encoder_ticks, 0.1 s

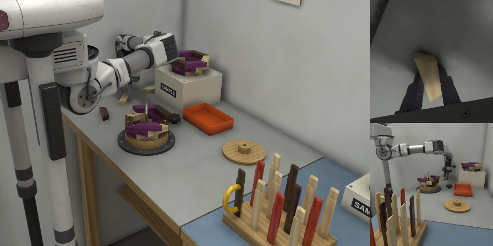R joints -11 96 -107 77 -73 85 37, 616 415 877, -14 -16 -98, 74 -67 0, 25. Torso joints 669. Base. Camera -135 -939 1587, 55 69 -47, 80 -60 5
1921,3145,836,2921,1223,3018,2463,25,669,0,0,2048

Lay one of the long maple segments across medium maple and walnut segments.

1922,3146,837,2923,1224,3018,2464,0,669,0,0,2048
